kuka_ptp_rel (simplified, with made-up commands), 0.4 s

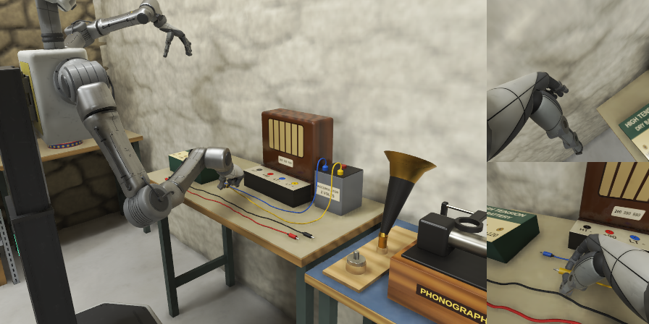R joints 6 31 -27 113 32 -55 42, 552 -162 37, -4 50 -87, 100 10 0, 0, tips 18 39 122, 19 61 123, 7 48 67, -11 47 60. L joints 90 86 -65 112 84 -76 50, 644 361 528, 0 0 -100, -100 0 0, 104, tips 9 10 133, 25 -112 135, 7 -113 135, -11 -113 131. Torso joints 810. Base. Camera -184 -1406 610, 52 79 -31, 82 -56 -5

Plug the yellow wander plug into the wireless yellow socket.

R: PTP_REL {A1 2.53, A2 2.92, A3 -1.55, A4 1.14, A5 -3.51, A6 -1.57, A7 -3.53}
R: GRIP(0.3)
